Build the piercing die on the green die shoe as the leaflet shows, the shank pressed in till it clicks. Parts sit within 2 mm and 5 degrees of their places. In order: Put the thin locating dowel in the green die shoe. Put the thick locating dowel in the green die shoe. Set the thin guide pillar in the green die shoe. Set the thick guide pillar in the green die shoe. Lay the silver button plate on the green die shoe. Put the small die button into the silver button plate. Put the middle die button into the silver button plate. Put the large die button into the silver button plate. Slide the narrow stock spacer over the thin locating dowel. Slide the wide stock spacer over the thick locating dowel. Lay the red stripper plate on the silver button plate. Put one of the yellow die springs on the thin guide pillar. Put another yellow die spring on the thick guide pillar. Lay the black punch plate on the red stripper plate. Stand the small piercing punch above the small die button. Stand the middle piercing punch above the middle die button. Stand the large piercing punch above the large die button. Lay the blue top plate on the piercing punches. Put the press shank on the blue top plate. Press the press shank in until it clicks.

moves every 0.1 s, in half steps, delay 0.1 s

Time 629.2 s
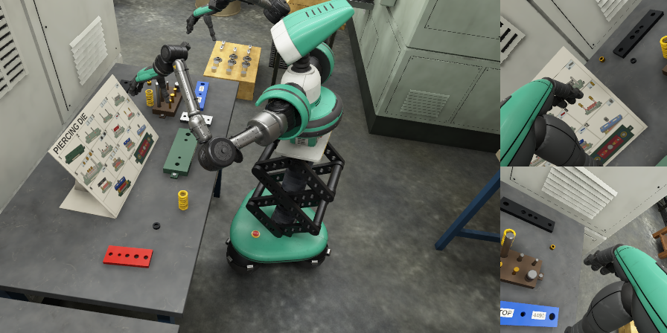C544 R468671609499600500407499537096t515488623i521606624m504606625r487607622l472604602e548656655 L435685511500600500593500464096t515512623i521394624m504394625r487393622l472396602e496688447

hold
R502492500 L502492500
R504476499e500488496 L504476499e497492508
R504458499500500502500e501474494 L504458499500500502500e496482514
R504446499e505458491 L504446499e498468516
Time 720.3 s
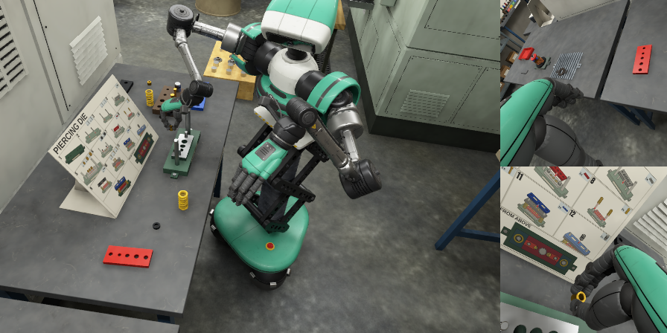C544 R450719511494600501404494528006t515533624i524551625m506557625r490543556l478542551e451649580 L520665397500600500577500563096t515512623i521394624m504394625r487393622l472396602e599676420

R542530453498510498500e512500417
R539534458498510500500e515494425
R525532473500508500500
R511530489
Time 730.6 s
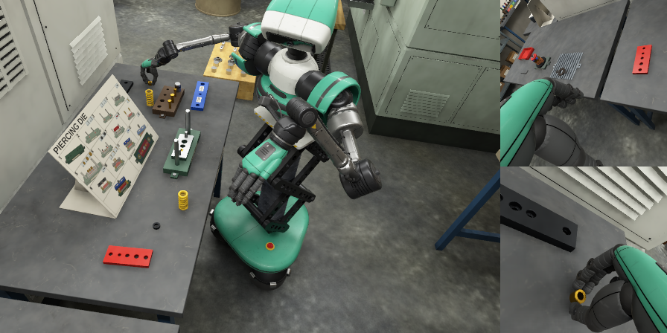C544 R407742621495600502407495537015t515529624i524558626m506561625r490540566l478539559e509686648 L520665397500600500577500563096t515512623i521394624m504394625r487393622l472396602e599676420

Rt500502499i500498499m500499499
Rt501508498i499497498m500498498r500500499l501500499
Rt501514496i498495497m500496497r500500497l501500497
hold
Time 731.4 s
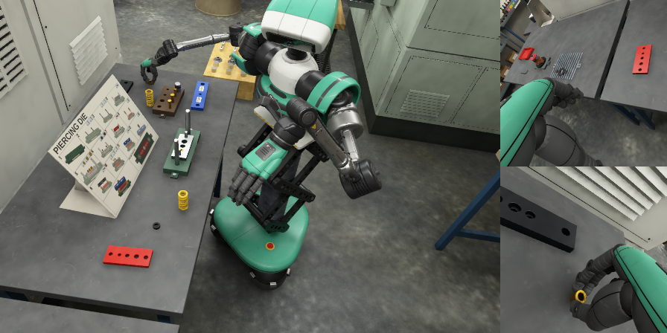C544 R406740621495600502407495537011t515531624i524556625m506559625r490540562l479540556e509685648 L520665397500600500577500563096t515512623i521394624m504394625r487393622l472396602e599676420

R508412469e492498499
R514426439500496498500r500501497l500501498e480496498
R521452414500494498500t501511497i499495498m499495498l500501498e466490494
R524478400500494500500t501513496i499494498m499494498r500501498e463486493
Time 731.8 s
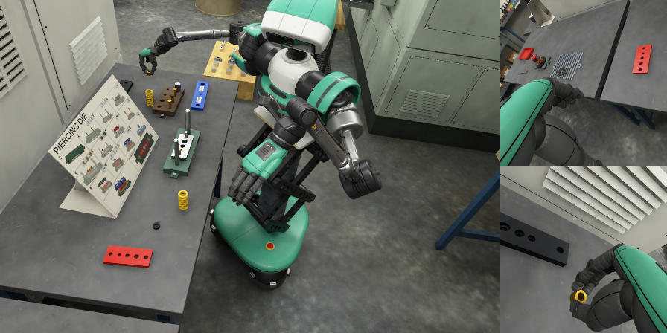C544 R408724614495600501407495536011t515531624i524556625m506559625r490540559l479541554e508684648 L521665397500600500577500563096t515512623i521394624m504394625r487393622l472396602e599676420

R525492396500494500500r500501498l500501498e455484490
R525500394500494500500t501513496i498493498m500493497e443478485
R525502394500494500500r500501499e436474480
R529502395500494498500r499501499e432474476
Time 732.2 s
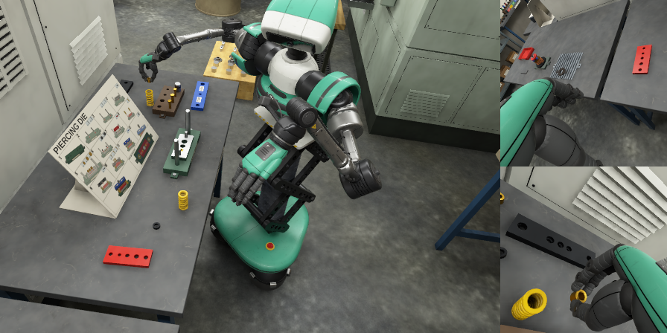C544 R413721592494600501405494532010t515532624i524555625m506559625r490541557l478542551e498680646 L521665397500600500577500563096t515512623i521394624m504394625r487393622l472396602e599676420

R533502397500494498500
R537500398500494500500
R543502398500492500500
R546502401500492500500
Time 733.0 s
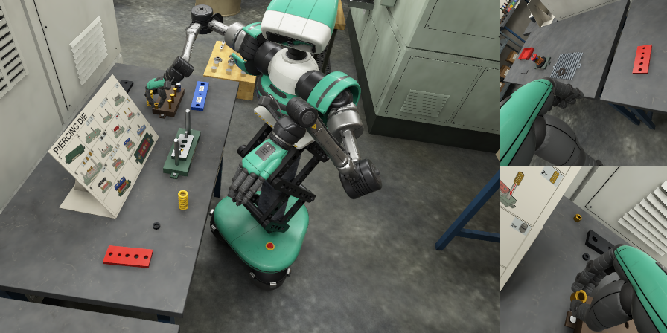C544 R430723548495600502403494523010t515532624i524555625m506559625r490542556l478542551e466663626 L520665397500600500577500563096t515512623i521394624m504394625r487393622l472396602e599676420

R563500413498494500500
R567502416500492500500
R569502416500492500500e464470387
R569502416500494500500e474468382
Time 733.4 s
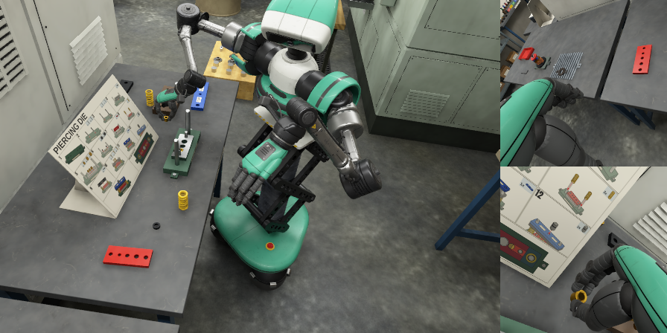C544 R443723528494600501402494518010t515532624i524555625m506559625r490542556l478542551e454656605 L520665397500600500577500563096t515512623i521394624m504394625r487393622l472396602e599676420

R567502417500494498500e486476381
R564510423500494498500e493492392
R554520434498494500500e499504407
R533528460498496500500
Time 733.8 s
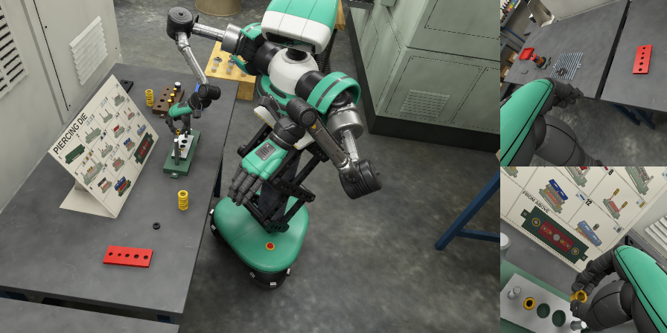C544 R457724510495600501401495514010t515532624i524555625m506559625r490542556l478542551e450651579 L520665397500600500577500563096t515512623i521394624m504394625r487393622l472396602e599676420

R514530486
R502520498t500510497i499495498r500501500
Rt500508498i499496499m500494498
hold
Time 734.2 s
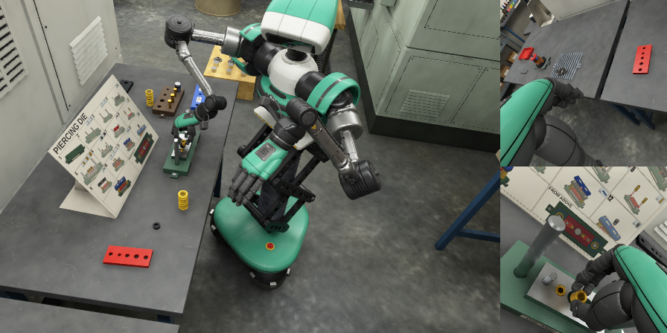C544 R462730505495600501401495512010t515532624i524555625m506559625r490542556l478542551e450654570 L520665397500600500577500563096t515512623i521394624m504394625r487393622l472396602e599676420

hold
R496500501
R492504501
R494506501
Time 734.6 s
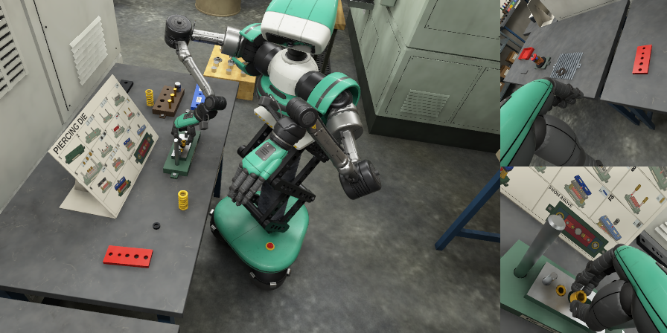C544 R461730505495600500401495512010t515531624i524555626m506559625r490543556l478542551e450654571 L521665397500600500577500563096t515512623i521394624m504394625r487393622l472396602e599676420

R500506502
R500508500
R500508500
R500508500
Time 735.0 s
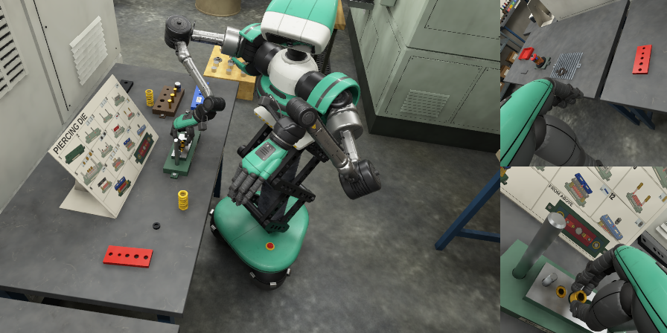C544 R461732505495600500401495512010t515531624i524555626m506559625r490543556l478542551e450654571 L520665397500600500577500563096t515512623i521394624m504394625r487393622l472396602e599676420

R500508500
hold
Rt500511497i499495498m500494497
R500506500500500500500t500513497m500493497
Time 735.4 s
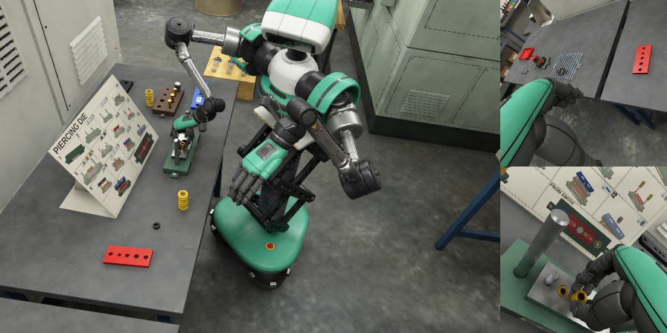C544 R461733505495600500401495512010t515531624i524555626m506559625r490543556l478542551e450655571 L521665397500600500577500563096t515512623i521394624m504394625r487393622l472396602e599676420

Rt500513496i499494498
Rt500510497i499496498m500495498
Rt500503499i500499499m500498499
R500502502t500499500i500501500m500501500
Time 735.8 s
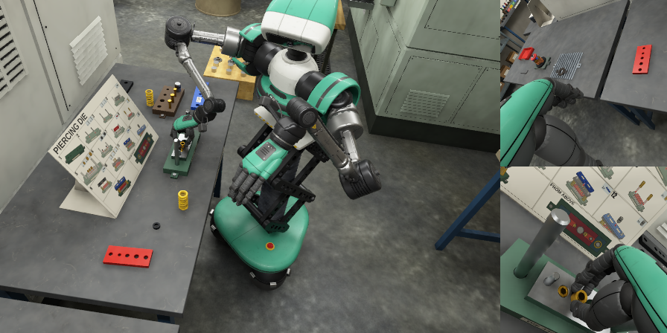C544 R461733505494600500401494512010t515532624i524554625m506559625r490543556l478542551e450655571 L521665397500600500577500563096t515512623i521394624m504394625r487393622l472396602e599676420

Rt500498500i500501500m500501500
R500498500t500498500i499502500m500502500
R502486500t500498500i499503500m500502500
R506472501t500495500i500508500m500506500r500499501l500499501
R522470501500500496500t500490500i501518499m500511500r500498504
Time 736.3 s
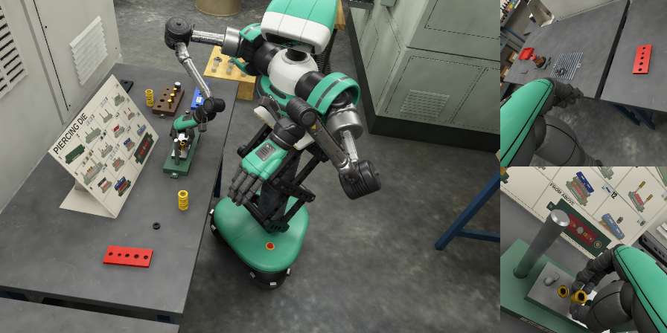C544 R461731505495600500401495512016t515528624i523558625m506561625r490543556l478542551e450654571 L520665397500600500577500563096t515512623i521394624m504394625r487393622l472396602e599676420

R536476498499500492500t500490500i500516500m500512500l501498505
R534492498499500492500t500494500r500499507l501499503
R522504499501500494500l501499506
R512506499r500500504
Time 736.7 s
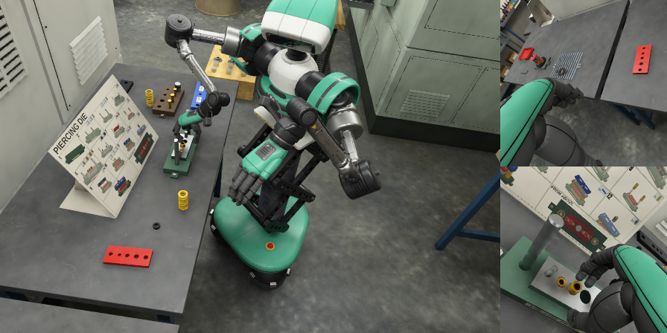C544 R467727505499600500401499512039t514519624i524574625m506573625r490541561l478540555e450653570 L521665397500600500577500563096t515512623i521394624m504394625r487393622l472396602e599676420

Rr500500502l500499504
Rr500500502
R500500500
hold
R498502502
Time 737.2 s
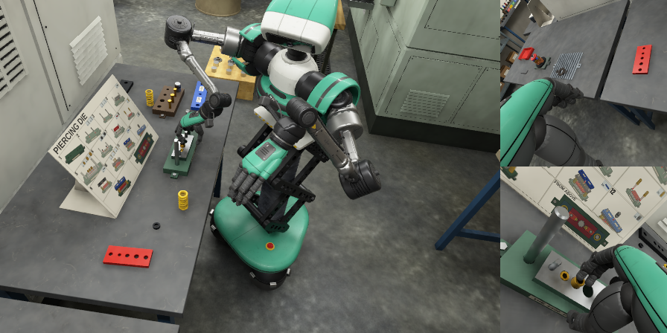C544 R468728504500600500401500512041t514519624i524575625m506574625r490541566l478539559e450653569 L521665397500600500577500563096t515512623i521394624m504394625r487393622l472396602e599676420

R496506501
R498510502
R500514502
R500518502
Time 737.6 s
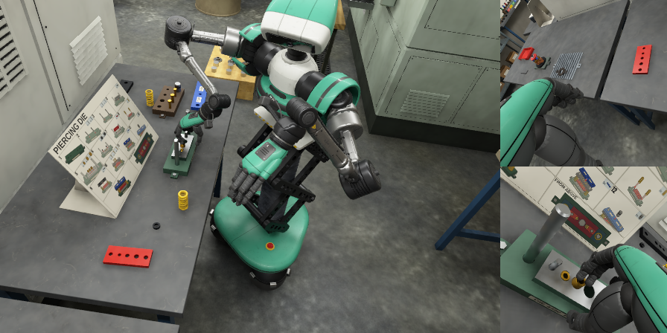C544 R468730505500600500401500512041t514519624i524575625m506574625r490541566l478539559e450654569 L520665397500600500577500563096t515512623i521394624m504394625r487393622l472396602e599676420

R501522504
R501526504m500501501
R501528506i500501501
R499524506m500503502
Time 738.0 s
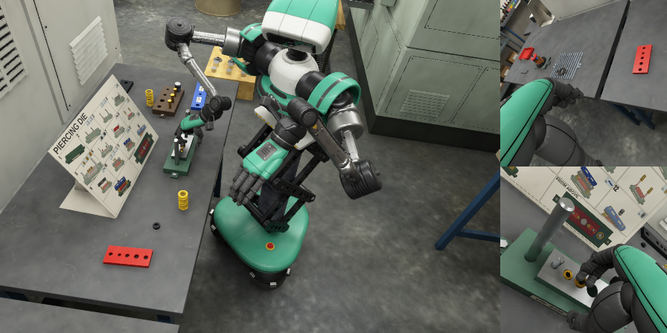C544 R468732505498600499401498512038t514519624i523573624m506572623r490541566l478539559e450655569 L521665397500600500577500563096t515512623i521394624m504394625r487393622l472396602e599676420

Rm501504503
Rm501505503
Ri500503501m501506504
R501524506i500504501m500507504
R499528506
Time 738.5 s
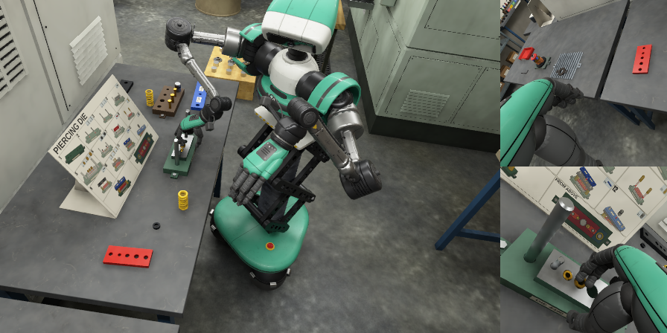C544 R468732505497600499401497512038t514519624i524572625m506571623r490541566l478539559e450655568 L521665397500600500577500563096t515512623i521394624m504394625r487393622l472396602e599676420

R499532508i500505501m500508504
R497538508m500509504
R497540510i500506502m500510505
hold
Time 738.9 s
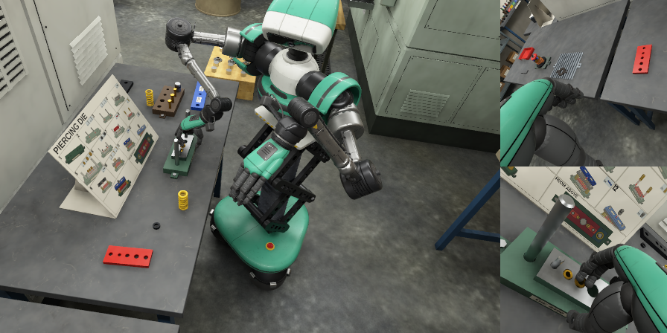C544 R468733505497600499401497512039t514519624i524573625m506572624r490541566l478539559e450656568 L521665397500600500577500563096t515512623i521394624m504394625r487393622l472396602e599676420

Rm500510504
Ri500506501
R497528506i500506501m500511503
hold
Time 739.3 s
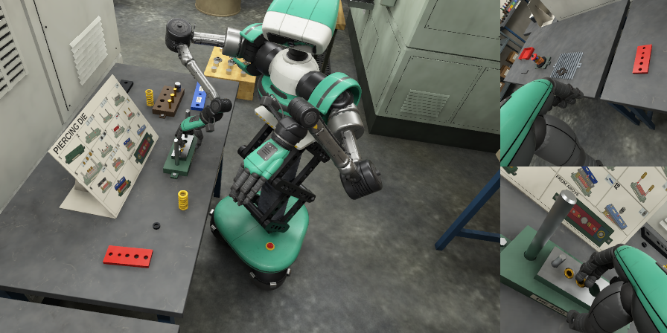C544 R467734505497600499401497512039t514519624i524573626m506572625r490541566l478539559e450656568 L521665397500600500577500563096t515512623i521394624m504394625r487393622l472396602e599676420

R499532506m501512503
R501536504i500507501
hold
Rm501511503
hold
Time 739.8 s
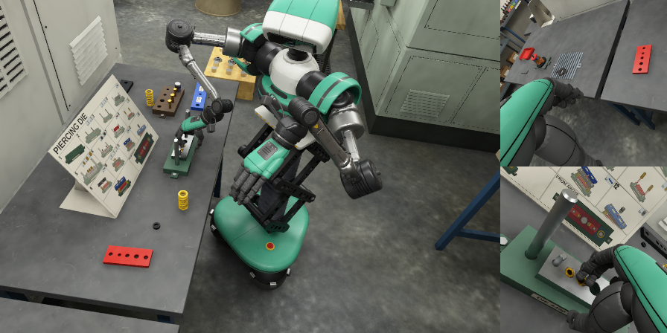C544 R468734505496600499401496512041t514519624i524575626m506575625r490541566l478539559e450656567 L522665397500600500577500563096t515512623i521394624m504394625r487393622l472396602e599676420

hold
R495514505t501499500i500507500m501513503
R495488505
R496446503i500505500m500512503
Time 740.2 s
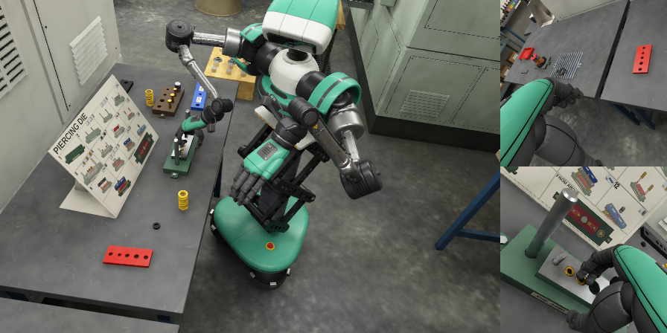C544 R468733505497600500401497512045t515518624i524579626m507578626r490541566l478539559e450656568 L521665397500600500577500563096t515512623i521394624m504394625r487393622l472396602e599676420

R496408503i500497500m500501500
R488398513i500495500m499492498
R475406523m499490497e507458559
R451428540502500500500
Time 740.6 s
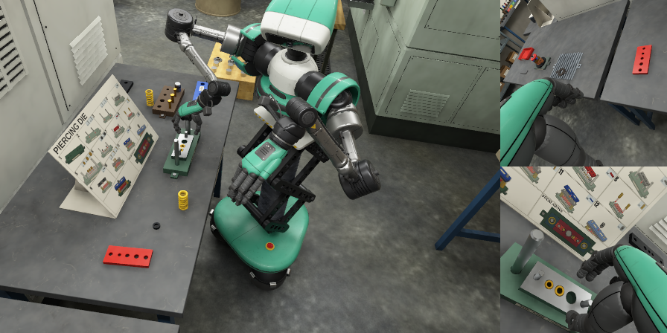C544 R466715507500600500401500512047t515518624i524578626m507582627r490541566l478539559e451649575 L521665397500600500577500563096t515512623i521394624m504394625r487393622l472396602e598676420

R431450554504500500500i500499500m500496499
R422474563
R418486564504500500500
R417494566
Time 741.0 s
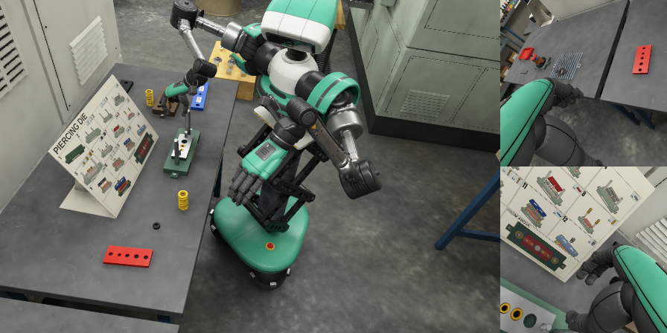C544 R451706519500600502401500512044t515518624i524577626m506576625r490541566l478539559e453647594 L520665397500600500577500563096t515512623i521394624m504394625r487393622l472396602e599676420

R416496564504500502500
R414496560504500502500
R411496556504500502500
R407496551504500502500e523514543
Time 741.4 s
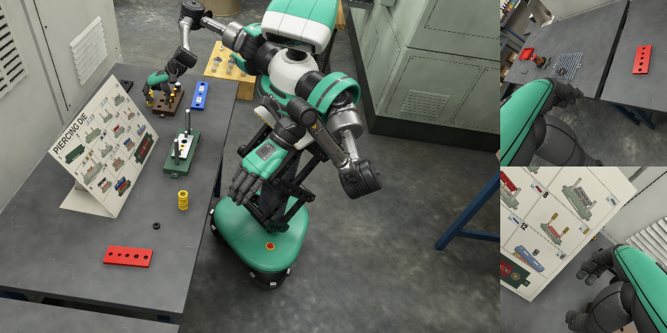C544 R433704533499600504401499512044t515518624i524577626m506576625r490541566l478539559e458654612 L521665397500600500577500563096t515512623i521394624m504394625r487393622l472396602e599676420

R406496547504500502500
R404494541
R403496536504502500500
R400496530504500502500
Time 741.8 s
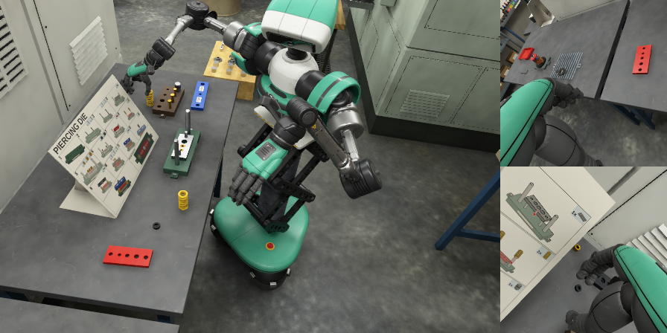C544 R410703545499600507401498512044t515518624i524577626m506576625r490541566l478539559e462657620 L521665397500600500577500563096t515512623i521394624m504394625r487393622l472396602e599676420

R396496526504500502500
R395496521
R395494517502500502500
R396498513501500504500
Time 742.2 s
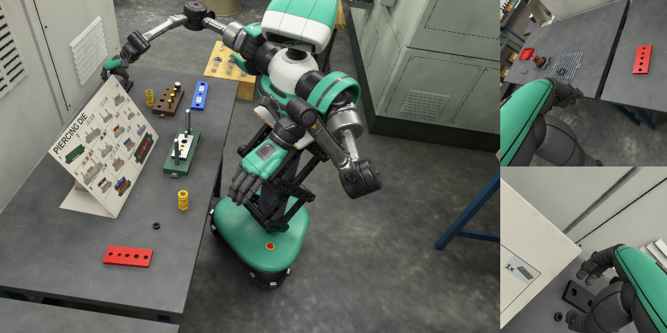C544 R387703551498599510401497512044t515518624i524577626m506576625r490541566l478539559e459656615 L520665397500600500577500563096t515512623i521394624m504394625r487393622l472396602e599676420

R398508512503500504500e480486453
R404528510e478490449
R414546510
R441574507502500502500
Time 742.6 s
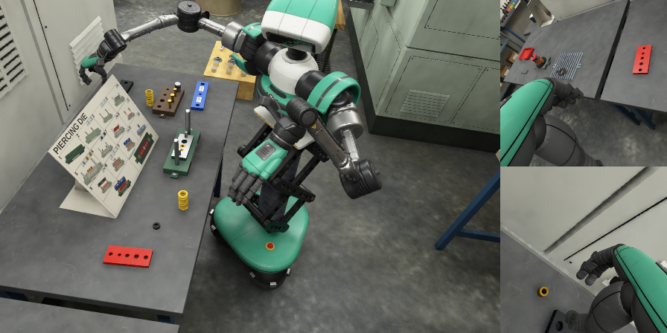C544 R369706555497599512401496512044t515518624i524577626m506576625r490541566l478539559e456654608 L521665397500600500577500563096t515512623i521394624m504394625r487393622l472396602e599676420

R470594500
R488600497
R499592496
R502570496
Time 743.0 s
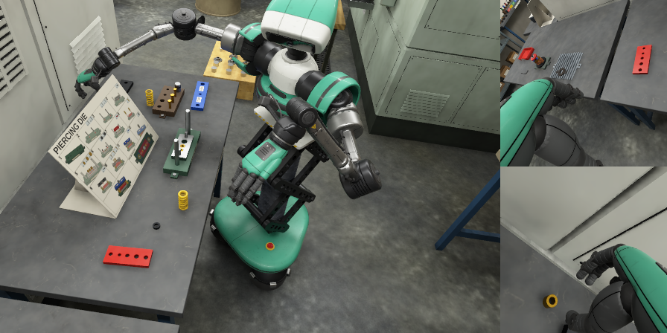C544 R362726556497599513401495512044t515518624i524577626m506576625r490541566l478539559e452659601 L520665397500600500577500563096t515512623i521394624m504394625r487393622l472396602e599676420

R502544498
R502520498
hold
R500500500
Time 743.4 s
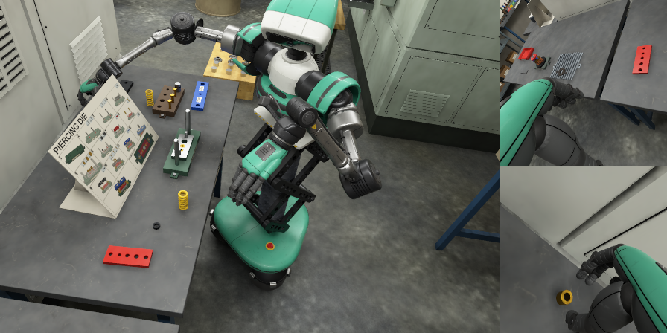C544 R362734555497599513401495512044t515518624i524577626m506576625r490541566l478539559e452662599 L520665397500600500577500563096t515512623i521394624m504394625r487393622l472396602e599676420

R500500500
R500502500t500502500i500496500m500497500
R500518500t500504500i500494500m500495500
R500534500i500494500m500495500
R500538500t500504500i500494500m500495500
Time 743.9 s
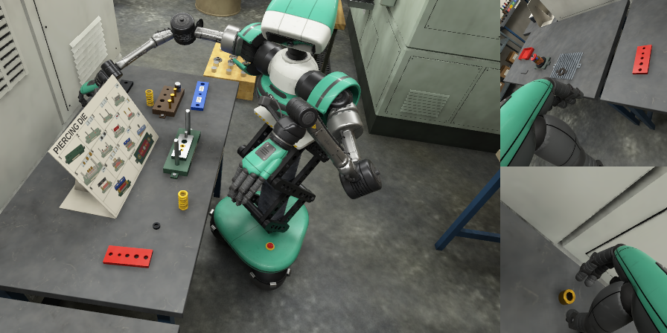C544 R362737555497599513401495511037t515520624i524572626m506573625r490541566l478539559e452663598 L521665397500600500577500563096t515512623i521394624m504394625r487393622l472396602e599676420

R500532498t500504500i500494500m500495500
R500518500i500494500m500495500
Rt499504500i500494500m500495500
R500500500t499504500i500494500m500495500
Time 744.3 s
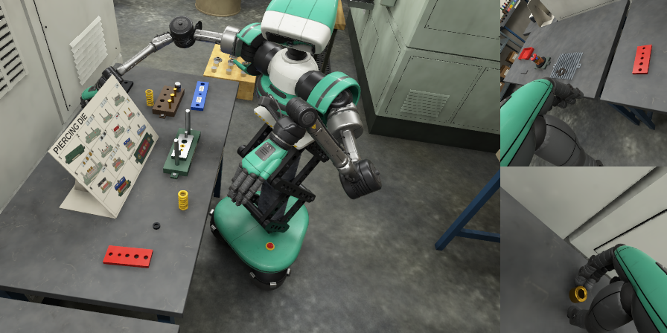C544 R362742555496599513401495511027t516524624i524565626m506567625r490541566l478539559e451665596 L520665397500600500577500563096t515512623i521394624m504394625r487393622l472396602e599676420

Rt500504500i500493499m500495500
Rt500504500i500493499m500495500
Rt500504500i500494500m500495500
Rt500499500i500501500m500495500
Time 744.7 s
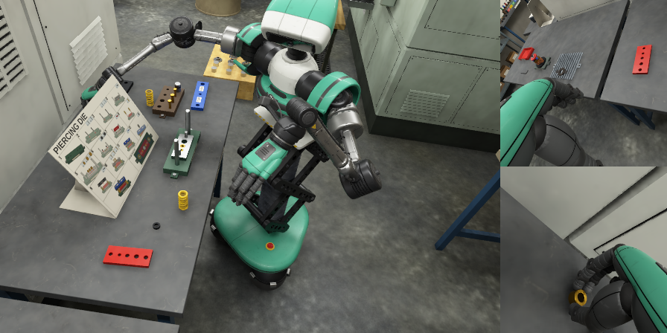C544 R362742555496599513401495511017t515528624i524558625m506561625r490541566l478539559e451665596 L520665397500600500577500563096t515512623i521394624m504394625r487393622l472396602e599676420

Rt500504499i499499499m500499499
Rt501510497i499497498m500497498r500500498l501501498
Rt501515496i499495498m500496497r500500497
Rt501510498i499496499m500496498l501501497
